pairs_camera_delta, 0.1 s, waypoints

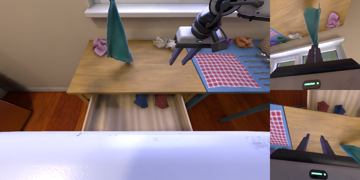R 208 -137 454, 0 29 96, -100 0 0, 50. L -86 -332 323, 15 -23 96, -98 -17 11, 4. Base. Head 0 58. Camera 1270, 0 -53 -85

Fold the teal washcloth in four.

R: position x=+0 y=+1 z=+0 | L: position x=+0 y=-12 z=-48 rotation rx=-0.5 ry=-0.1 rz=+0.0 grip=-4 | base forward=+0 left=+0 turn_left=+0.0 | head pan=-0.2 tilt=-0.1
